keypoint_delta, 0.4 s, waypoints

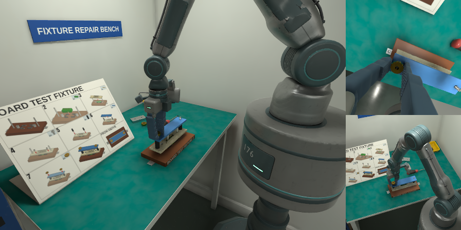R -52 374 633, -1 100 0, 45 0 89, 29. Base. Camera 483, 0 43 90, 100 0 0

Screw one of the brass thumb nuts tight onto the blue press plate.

R502499498497501507502501494 B500500500
